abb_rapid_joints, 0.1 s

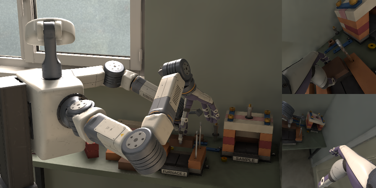R joints 109 89 -75 125 -92 88 -145, 420 -381 373, 0 0 -100, 100 0 0, 96, tips 15 -12 123, 21 106 124, 4 106 125, -13 107 122, -28 104 102. L joints 93 0 -115 62 68 -80 111, 671 19 105, 0 0 -100, -74 -68 0, 48, tips 15 -15 124, 24 -77 125, 7 -77 125, -10 -42 56, -22 -41 51. Torso joints 703. Base. Camera -459 -1431 896, 50 81 -30, 85 -53 0
T_ROB_R: MoveAbsJ [109.4,89.4,-75.4,124.8,-91.8,87.7,-144.5], vmax, fine, tool0;
T_ROB_R: g_MoveTo 96.0;
T_ROB_R: Set_thumb [15.0,-12.0,123.1];
T_ROB_R: Set_index [21.1,105.7,124.2];
T_ROB_R: Set_middle [4.0,106.3,125.3];
T_ROB_R: Set_ring [-12.5,106.7,121.6];
T_ROB_R: Set_little [-28.1,104.4,102.2];
T_ROB_L: MoveAbsJ [92.5,-0.2,-115.4,61.6,68.2,-79.9,111.3], vmax, fine, tool0;
T_ROB_L: g_MoveTo 47.5;
T_ROB_L: Set_thumb [15.1,-14.8,124.3];
T_ROB_L: Set_index [23.8,-77.3,125.2];
T_ROB_L: Set_middle [6.7,-77.4,125.4];
T_ROB_L: Set_ring [-10.4,-42.3,56.1];
T_ROB_L: Set_little [-21.8,-41.4,50.7];
Set_torso [702.8];
Set_base [0.0,0.0,0.0];

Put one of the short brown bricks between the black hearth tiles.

T_ROB_R: Set_thumb [14.9,-12.0,123.1];
T_ROB_L: MoveAbsJ [92.5,-0.2,-115.4,61.7,68.0,-79.7,111.2], vmax, fine, tool0;
T_ROB_L: g_MoveTo 32.6;
T_ROB_L: Set_thumb [19.2,-56.7,111.1];
T_ROB_L: Set_index [21.7,-55.9,120.3];
T_ROB_L: Set_middle [5.4,-55.9,118.9];
T_ROB_L: Set_ring [-10.6,-42.5,55.9];
T_ROB_L: Set_little [-21.4,-41.4,50.7];
